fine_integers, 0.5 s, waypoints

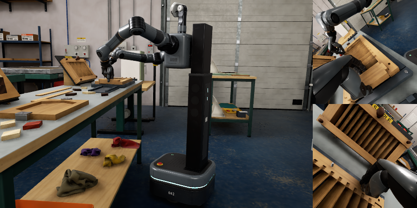R 666 101 910, -9 -3 -100, 92 39 -9, 0, tips 15 39 122, 24 49 124, 6 50 124, -14 43 55. L 460 327 905, 0 1 -100, -38 92 1, 38, tips 17 -19 124, 26 -74 125, 6 -74 124, -14 -43 56. Base. Camera -727 1844 1051, 46 -87 -17, -88 -47 2
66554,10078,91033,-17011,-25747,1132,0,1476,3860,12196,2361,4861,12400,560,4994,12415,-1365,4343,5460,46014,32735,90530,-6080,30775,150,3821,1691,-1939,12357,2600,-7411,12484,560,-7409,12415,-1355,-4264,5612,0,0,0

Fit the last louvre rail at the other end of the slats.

66518,10022,89463,-16954,-25684,1430,0,1514,3949,12155,2369,5317,12535,560,5211,12470,-1348,4130,6077,46166,32838,91407,-6036,30913,181,4479,1714,-1524,12380,2620,-7825,12503,560,-7808,12446,-1344,-4268,5604,2,0,-6
